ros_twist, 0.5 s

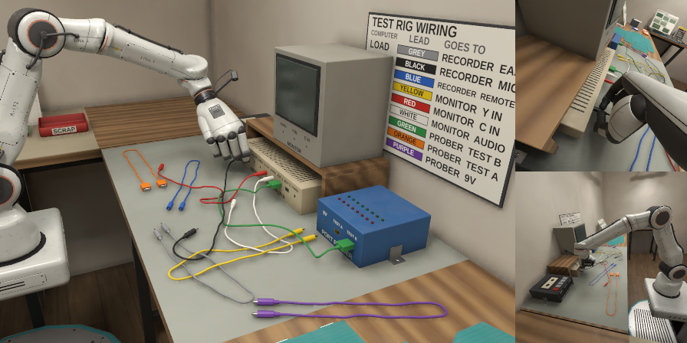R 687 -1 33, 30 1 -95, -4 -100 -2, 0, tips 24 56 154, 26 81 157, 9 64 89, -14 61 80, -31 59 73. Base. Camera 223 -1093 519, 39 83 -40, 90 -43 0

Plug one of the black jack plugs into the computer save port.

twist: {linear: {x: 0.016, y: 0.000, z: 0.004}, angular: {x: 0.00, y: 0.00, z: 0.00}}
gripper: {position: 0.000}
thumb: {thumb_x: -0.003, thumb_y: 0.002, thumb_z: -0.002}
index: {index_x: 0.000, index_y: 0.000, index_z: 0.000}
middle: {middle_x: 0.000, middle_y: 0.000, middle_z: 0.000}
ring: {ring_x: 0.000, ring_y: 0.000, ring_z: 0.000}
little: {little_x: 0.000, little_y: 0.000, little_z: 0.000}
cmd_vel: {linear: {x: -0.001, y: 0.000}, angular: {z: 0.000}}
